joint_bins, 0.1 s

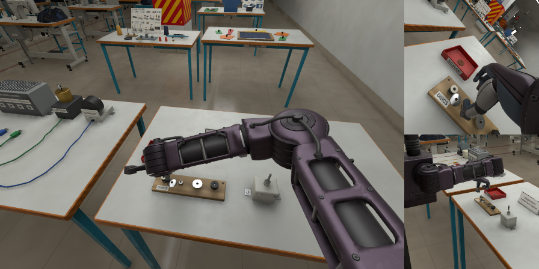R joints 91 1 -106 99 49 -79 102, 473 140 78, 3 1 -100, 99 11 3, 28, tips 13 11 92, 13 67 92, 5 37 61, -8 34 55, -18 33 49. Torso joints 634. Base. Camera 134 7 542, 74 6 -67, 9 -100 0

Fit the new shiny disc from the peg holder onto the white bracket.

129 125 120 128 127 132 136 85 127 127 129 129 126 128 128 128 128 128 128 128 128 128 128 127 128 128 128
